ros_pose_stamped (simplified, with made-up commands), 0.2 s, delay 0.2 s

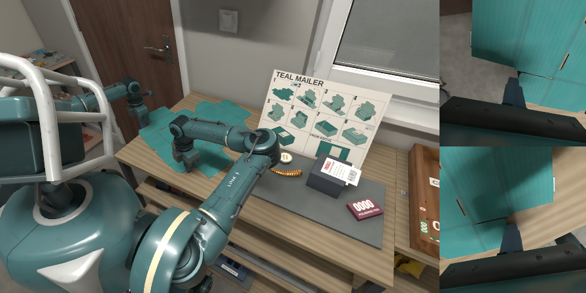R 417 -15 12, -1 -1 -100, -44 -90 1, 0. L 580 320 11, 0 0 -100, -43 -90 0, 0. Base. Camera -87 -375 701, 66 30 -69, 39 -92 -2
right_pose: {position: {x: 0.4171, y: -0.0146, z: 0.0121}, orientation: {x: 0.974, y: -0.225, z: -0.001, w: 0.007}}
right_gripper: {position: 0.0000}
left_pose: {position: {x: 0.5804, y: 0.3195, z: 0.0107}, orientation: {x: -0.975, y: 0.222, z: 0.003, w: 0.002}}
left_gripper: {position: 0.0000}
base: {forward: 0.0000, left: 0.0000, turn_left: 0.000}

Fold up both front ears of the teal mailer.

right_pose: {position: {x: 0.4098, y: -0.0219, z: 0.0112}, orientation: {x: 0.979, y: -0.203, z: -0.002, w: 0.003}}
left_pose: {position: {x: 0.5558, y: 0.3115, z: 0.0141}, orientation: {x: -0.979, y: 0.204, z: 0.005, w: -0.001}}
base: {forward: -0.0001, left: 0.0001, turn_left: 0.000}
